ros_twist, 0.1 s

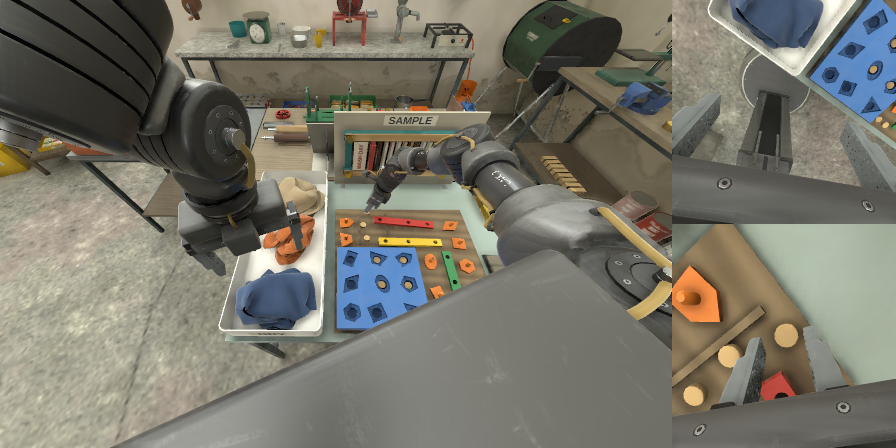R 637 -388 63, 23 20 -95, 67 -74 0, 36. L 317 19 480, 0 0 -100, 0 -100 0, 110. Camera 118 -28 789, 54 -22 -81, -38 -93 0

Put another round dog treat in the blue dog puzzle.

right_twist: {linear: {x: 0.000, y: -0.003, z: -0.088}, angular: {x: 0.00, y: 0.00, z: 0.00}}
right_gripper: {position: 0.036}
left_twist: {linear: {x: 0.000, y: 0.000, z: 0.000}, angular: {x: 0.00, y: 0.00, z: 0.00}}
left_gripper: {position: 0.110}
